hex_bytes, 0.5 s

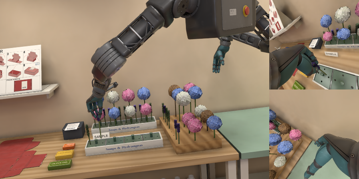R 487 277 1638, -19 84 -52, -20 48 85, 96, tips 15 -12 123, 21 106 124, 4 106 125, -13 107 122. L -246 420 1372, 1 100 2, 73 1 -69, 7, tips 15 -32 124, 24 -55 126, 6 -55 125, -10 -41 62. Base. Camera 617, -2 21 98, 99 11 0

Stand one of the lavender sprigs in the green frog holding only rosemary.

8008008008008008000008008008008008008008008008008008008007F986B8F5800800800FFF800800800800800800800800800800800800800800800
